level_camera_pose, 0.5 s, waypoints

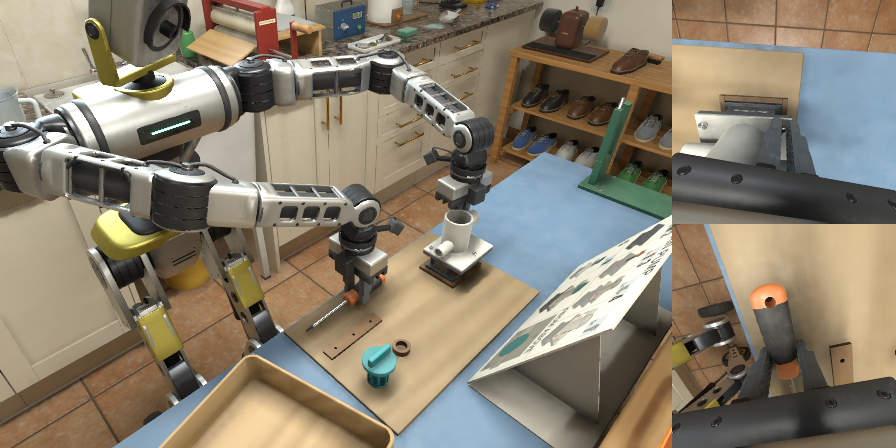R 34 670 673, 0 100 0, 69 0 -73, 29. L 254 610 817, 0 100 0, 83 0 55, 8. Base. Camera 1494, -1 60 80, 100 1 0
R509667418500600500569500427029 L563652454500600500583500555008 B500500500

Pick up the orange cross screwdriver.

R506654416517597517569500427019 L563652454500600500583500555023
